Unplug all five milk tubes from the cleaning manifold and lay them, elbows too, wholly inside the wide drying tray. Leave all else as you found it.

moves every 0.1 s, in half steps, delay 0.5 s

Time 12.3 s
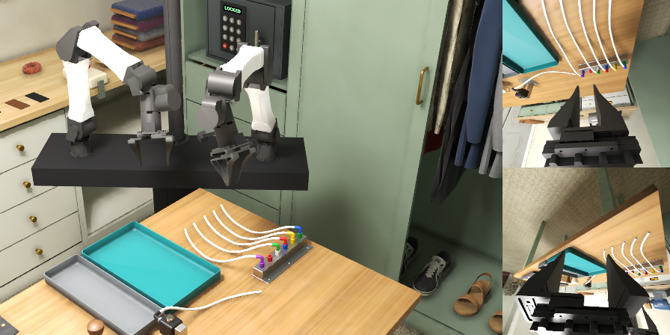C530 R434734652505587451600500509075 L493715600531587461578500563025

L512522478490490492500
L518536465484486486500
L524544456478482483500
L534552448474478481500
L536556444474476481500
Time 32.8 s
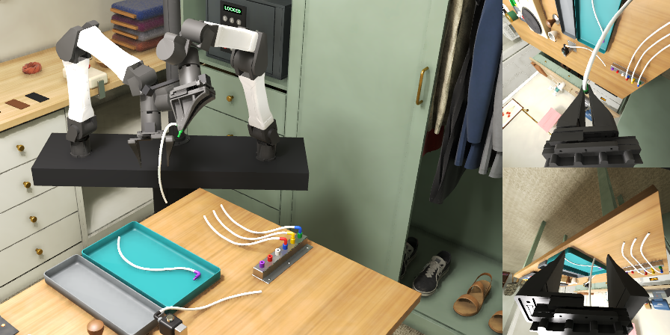C530 R434734652504587451600500509075 L461681607515570430541560569008

L482568419496504500500
L526586425507498496500
L558598430515494490500
L569604433520492487500
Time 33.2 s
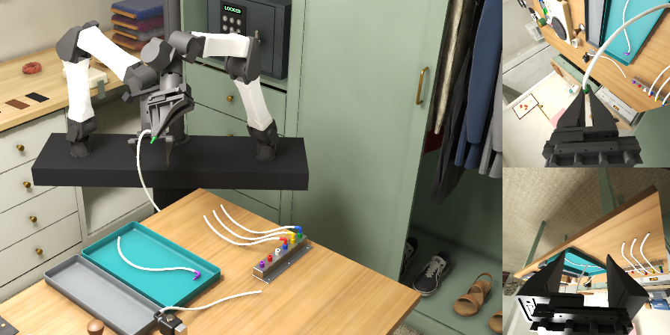C530 R434734652504587451600500509075 L445681595504559419540573556008

L569610437522494486500
L567610441522494486500
L564606443521494489500
L562600444520496490500
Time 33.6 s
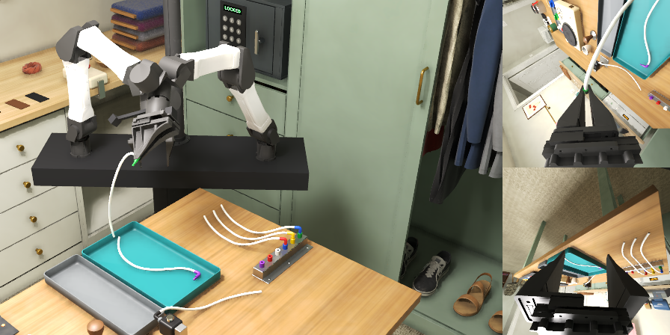C530 R434734652504587451600500509075 L439690581501554416540577550008

L561604450521498492500
L558612457522500493500
L551622465523502495500
L544624472521502496500
